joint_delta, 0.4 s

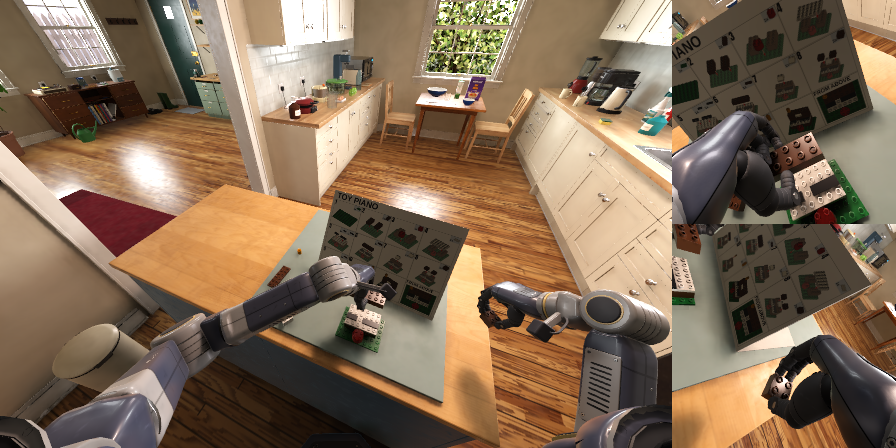R joints 95 30 -56 110 54 -94 -34, 379 -393 1015, 0 0 -100, 95 30 0, 25, tips 16 26 124, 23 66 126, 5 66 125, -10 43 56, -22 42 51. L joints 13 47 -74 97 27 -74 51, 447 -92 998, -8 -18 -98, -91 41 0, 16, tips 17 -25 106, 18 -67 108, 6 -44 65, -10 -42 58, -22 -41 53. Torso joints 685. Base. Camera 117 -3 1554, 75 -1 -66, -1 -100 0

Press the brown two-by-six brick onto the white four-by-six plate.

R500500500500500500500485t504542481i498476491m500482492r500500500l500500500 L512445467449450570485485t500498499i501505499m500500500r500500500l500500500 B500500500
